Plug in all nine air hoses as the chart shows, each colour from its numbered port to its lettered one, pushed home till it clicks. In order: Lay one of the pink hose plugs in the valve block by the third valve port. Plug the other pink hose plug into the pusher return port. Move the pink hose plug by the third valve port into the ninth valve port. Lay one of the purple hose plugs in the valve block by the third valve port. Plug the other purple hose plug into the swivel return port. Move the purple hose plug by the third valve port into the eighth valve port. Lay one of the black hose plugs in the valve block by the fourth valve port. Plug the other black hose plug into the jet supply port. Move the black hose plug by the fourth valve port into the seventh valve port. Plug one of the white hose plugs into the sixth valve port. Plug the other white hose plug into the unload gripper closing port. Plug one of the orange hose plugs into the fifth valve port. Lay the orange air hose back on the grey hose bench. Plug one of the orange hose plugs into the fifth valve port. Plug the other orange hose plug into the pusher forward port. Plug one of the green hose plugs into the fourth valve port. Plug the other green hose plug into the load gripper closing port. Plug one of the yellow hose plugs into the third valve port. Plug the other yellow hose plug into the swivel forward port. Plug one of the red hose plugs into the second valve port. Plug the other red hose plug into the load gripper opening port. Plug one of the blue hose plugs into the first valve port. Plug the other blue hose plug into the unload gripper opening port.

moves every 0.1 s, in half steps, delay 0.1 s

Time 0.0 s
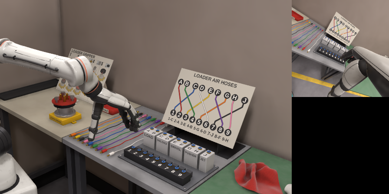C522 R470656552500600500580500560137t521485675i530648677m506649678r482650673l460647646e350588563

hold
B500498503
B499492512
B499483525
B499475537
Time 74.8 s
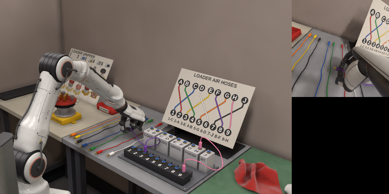C522 R486714674492598516588499548000t525553653i527580656m509561592r486558582l470558574e419600566

R534394468482496484500t504523487m500502498r499502498l500501498
R542392461476494482500
R549392457472492480500m500502498r500502499
R555396453470492476500
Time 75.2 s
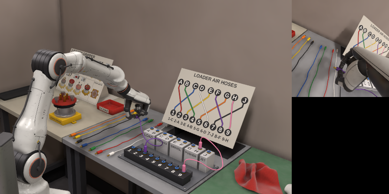C522 R496691665505600500585496552000t525553653i527580656m509564590r486560580l469559572e416596560

R559406447468492474500
R561414441466490474500
R563426437466490474500
R569432433466490472500
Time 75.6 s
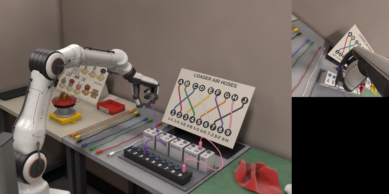C522 R510672652523595478580494559000t525553653i527580656m509564589r486561580l469559572e416595557

R571438427464492470500
R571446423464492470500
R575454421466490470500
R577464417466490472500
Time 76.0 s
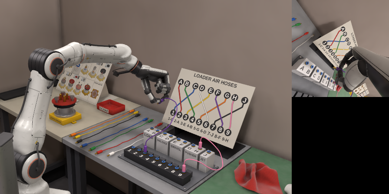C522 R527660635544580458574494567000t525553653i527580656m509564589r486561580l469559572e416594554

R579478415466492472500
R583494417468492472500
R573532437472492474500
R559572459474492476500
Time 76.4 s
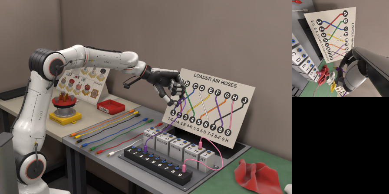C522 R545658617559559445569497572000t525553653i527580656m509564589r486561580l469559572e418594552

R536602486476494480500
R518610504478494482500
R506602512484494484500
R502590510488496488500
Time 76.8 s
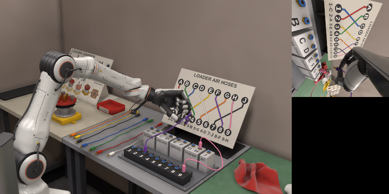C522 R551680616568543440566500575000t525553653i527580656m509564589r486561580l469559572e426599561

R500570504
R500554500498498498500
R498528498
R498508498
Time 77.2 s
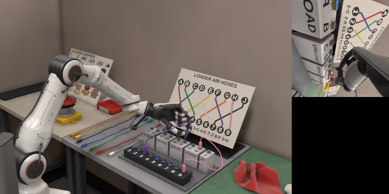C522 R551691617569539439566500575000t525553653i527580656m509564589r486561580l469559572e430603566

hold
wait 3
Rt505523487r500501499
R500500498
R504502498
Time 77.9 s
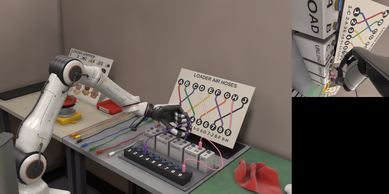C522 R551691617570539440565500576000t525553653i527580656m509564589r486561580l469559572e430603566

R508504498
R506506496
R500508496
R496508498
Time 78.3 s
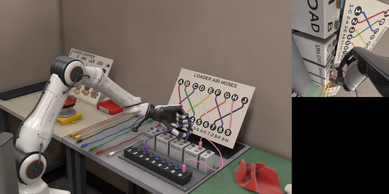C522 R553693617570539440566500576000t525553653i527580656m509564589r486561579l469559572e431604566

R496506500
R494506500
R490506500504500496500
R500498498500500500500
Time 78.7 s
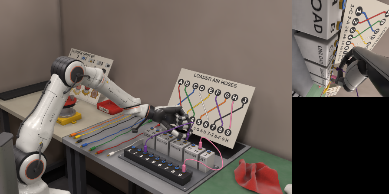C522 R552693617570539440566499575000t524553653i527580656m509564589r486561579l469559572e431604567

R502502498
R502502498
hold
hold
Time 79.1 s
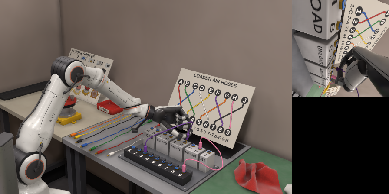C522 R553693617570539440566500576000t525553653i527580656m509564589r486561579l469559572e431604567

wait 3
R498500498
R494500498
R490500498
R490504498
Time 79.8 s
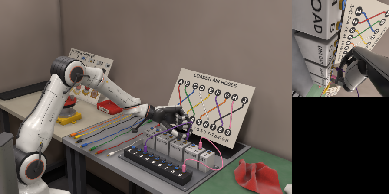C522 R552693617570539440566500576000t525553653i527580656m509564589r486561579l469559572e431604567

R492508498
R496506500
R494506500
R490506500502500498500t506523487
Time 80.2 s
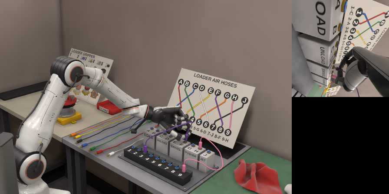C522 R551694617570539440566499575000t525553653i527580656m509564589r486561579l469559572e431604567

R488506500510500492500
R490506500512500490500
R498498498500500500500
hold
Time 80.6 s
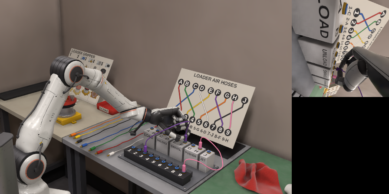C522 R550695617571539441565494575000t526553654i527580656m509564589r486561579l469559572e431604567

R500496500
hold
hold
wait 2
R494498500502500498500
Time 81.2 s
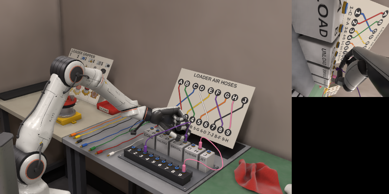C522 R551695617571539441566495575000t526553654i527579656m509564589r486561579l469559572e431604567

R490500502506498496500
R490506502506498496500
R492510500504500498500
R492514500
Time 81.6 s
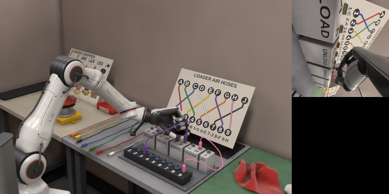C522 R550695617572538443565490575000t525553654i527580656m509564589r486561579l469559572e431604567

R494518498
R494522498
R494524498
R494526496t504522487i504477485
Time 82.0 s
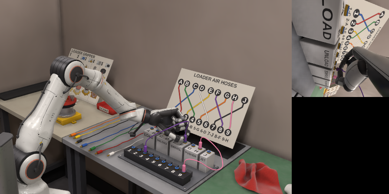C522 R550696618572539443565490575000t524554654i527580656m509564589r486561579l469559572e431605568

R494528496
R494532494
hold
hold
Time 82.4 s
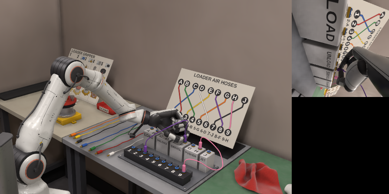C522 R549698618573539443565489575000t520554653i526581657m509564589r486561579l469559572e431605568

hold
hold
R496506498t504512494i502486492
R498498500t500501499i500498499
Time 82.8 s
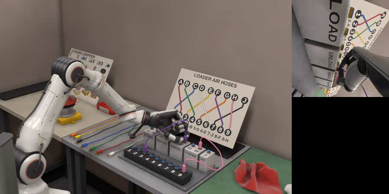C522 R550698618572539443565490575000t520554653i526580657m509564589r486561579l469559572e431605568

R498496500t500499500i500501500
R496492500t500499500i500502500
R484476508t500498500i500502500
R466458514t500497500i500503500
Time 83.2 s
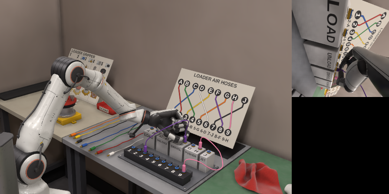C522 R548696619572539443565491575000t520552653i526583657m509564589r486561579l469559572e430604568

R438456513498498500500t501494500i499506499m500498505r500499502l500499502
R414464503496496502500t503495501m500499508r500499506l501497508
R394480489496494504500i499502500m500499508r500498505l500498505
R384492480496492504500t502499501m500500509r500497509l501497505
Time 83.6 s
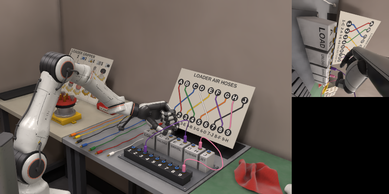C522 R531689620574539445562493578008t523546654i525588656m509563596r486560585l469557578e419597561

R380502476494492504500m500499507r500499505l501498504
R384508476494492506500t501500500m500498505r499501505
R396524475494494506500m500500503r500500503l501500503
R418542473494496506500m500500503l501500502
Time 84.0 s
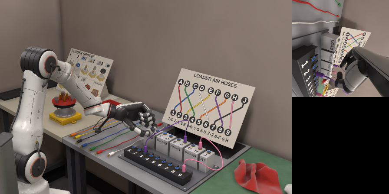C522 R506691616577539450555497583007t524546654i525588657m509561603r486559591l470555582e408592551

R464556470494498504500r500499502l500500502
R510558470r500499502l500501502
R528554472
R524538480500500502500
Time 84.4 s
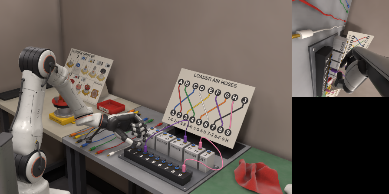C522 R504703610577539450554500584007t524546654i525588657m509561605r486557594l470555585e410593555

R512518488
hold
hold
hold
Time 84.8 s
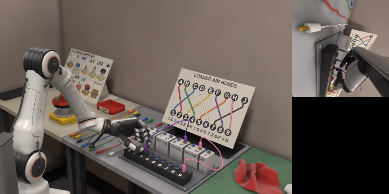C522 R506705609577539450554500584007t524546654i525588657m509561605r486557594l470556585e411594556

Rt500502500i500497499
Rt501505501i501494500
hold
Rt500503500i501495500
Rt500498500i501495500
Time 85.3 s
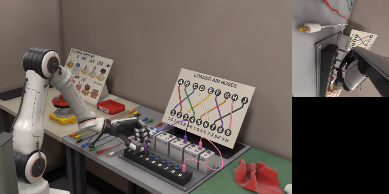C522 R506705609577539450554500584000t525550655i526582657m509561606r486557594l470556585e411594556

Rt500499499i500499499
Rt501509495i501492495m500501498r500500498l500500498
Rt502520490i503484490m500500495r500500496l501500496
Rt503525486i504478486r500500496
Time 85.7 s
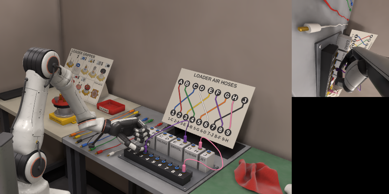C522 R506705609577539450554500584000t525552653i526579655m509562603r486557592l470556583e411594556

R500498500t503523488i504479487m500500495r500500496l501501496
R500498500m500500495r500500496l501501496
Rt502520490i503480489r500500496
R500496500t502516492i502484491m500500496r500501496l500501497
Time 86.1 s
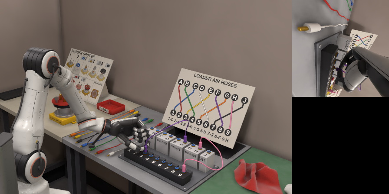C522 R506705609577539450554500584000t525552654i527579656m509562597r486557587l470557578e411594556

R502488500t502518491i503483490m500500496r500501496l500501497
R502478500t503521489i504481488m500500496r499501496l500501497
R502462498t503523487i505479486m500500496r499501496l500501497
R504446494m500501497l500501497
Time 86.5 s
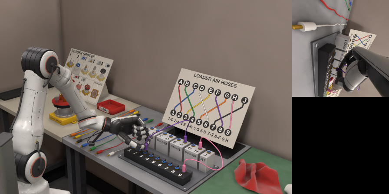C522 R506701609578539450554500584000t525552654i526579656m509562592r486558582l470558574e410592552

R510424490t502519490i503482489m500501497r500501497l500501497
R520414482500502500500t502514493i503486492m500501497r500502497
R540422461m500502498r500502498l500501499
R559438443502502500500t502517491i501484490r499502500
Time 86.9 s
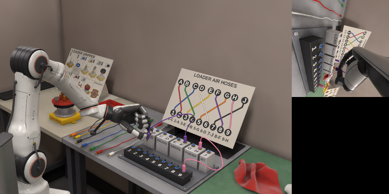C522 R511684605577539450554500584000t525552654i527579656m509563588r486560578l469559571e404589539

R575462431502504500500t503519490i503482489r499502500
R581484425t503522488i503479487m500500501
R583504423t504524486i505477485r500501500l501500501
R577520425500502498500i505477485
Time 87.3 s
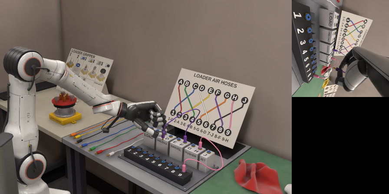C522 R528679589576540448556500583000t525552654i526579656m509564588r485561579l469560571e404588534

R561544439
R543566457
R524576476500500500500
R510572490
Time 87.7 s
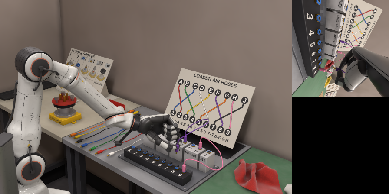C522 R539692579575540447557500582000t525552654i526579656m509564589r486561579l469560572e413590540

R502558498
R498546498t503523487i504479486
R498524498
hold
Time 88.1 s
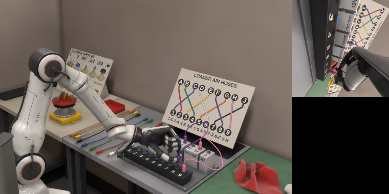C522 R539701578575539448557500582000t525553654i527579656m509564589r486561579l469560572e420592544

Rt502520489i503481488
Rt502516492i502485491m500501498r500501498l500500499
Rt501511494i501489493
R502502500t502510495i502490494m500500499
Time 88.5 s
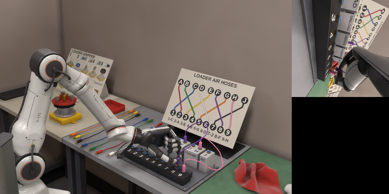C522 R539701578575540448557500582000t525552654i526579656m509565587r486562578l468560571e420592544

R504506498m500499501r499500500
R504510498
R500510500
R498510500
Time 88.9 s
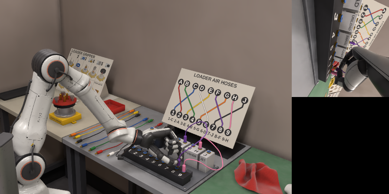C522 R540703578575540448557500582000t525552654i527579656m509564588r485562578l468560571e421593546

R498508498t501511495m500500501r500500501l501499501
R498508498t502514493i502487492
Rt503516492i503484491
R500498498t504519490i504481488
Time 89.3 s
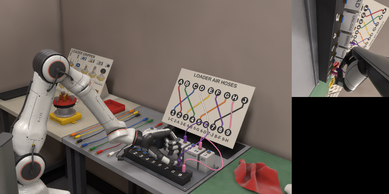C522 R540704578576540448557500582000t524552654i529579657m509564589r485561579l468559572e422593546

hold
R498498498t504521490i499480488
Rt505521489i504480488
hold
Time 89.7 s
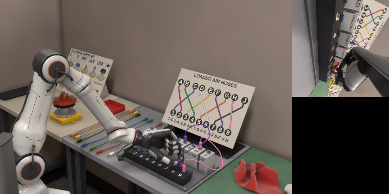C522 R540704578575540448557500582000t524552655i526579657m509564589r485561579l468559572e422593546

hold
Rt504518491i503483490m500500499r500501499l500501500
Rt504514494i502487493l500501499
Rt503512494i500488493
